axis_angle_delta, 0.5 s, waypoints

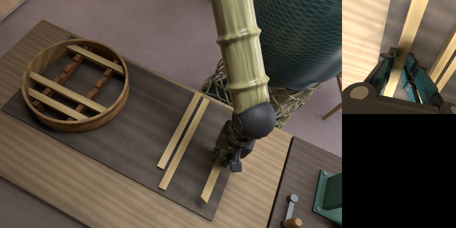R 547 248 74, 0 0 -100, 51 -86 0, 21. Camera 860 335 768, -33 -34 -88, -83 54 10

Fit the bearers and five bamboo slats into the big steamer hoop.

position: 5.4 -12.3 5.0; rotation: 0.01 0.03 -1.00 20.3; gripper: 0.0
